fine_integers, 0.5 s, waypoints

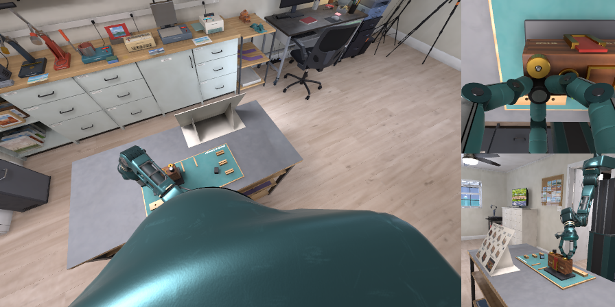R 487 270 144, -1 -1 -100, -42 -91 1, 17, tips 0 -15 152, 15 9 152, -16 9 152. Base. Camera 90 -25 858, 46 -17 -87, -35 -94 0
48658,26972,14398,30584,-6710,-112,1730,0,-1534,15171,1503,868,15160,-1572,908,15219,0,0,0

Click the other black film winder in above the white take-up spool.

48904,27101,14317,30585,-6699,-213,2285,0,-1813,15221,1674,1009,15207,-1846,1108,15206,2,1,0
